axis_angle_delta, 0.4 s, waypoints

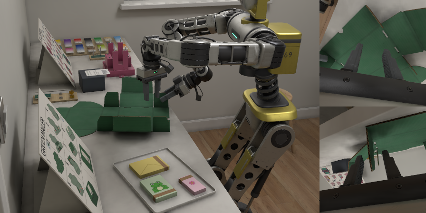R 374 -129 53, 83 -8 -55, 9 100 0, 38. L 439 62 142, 0 -1 -100, 84 54 0, 40. Base. Camera 553 1552 792, -9 -90 -42, -100 9 1

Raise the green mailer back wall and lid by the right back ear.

right position: 0.0 0.3 -0.2; rotation: -0.05 -1.00 -0.01 3.1; gripper: 0.0
left position: -0.2 -0.9 -0.8; rotation: 0.02 0.00 -1.00 7.5
base: 0.0 0.0 0.0
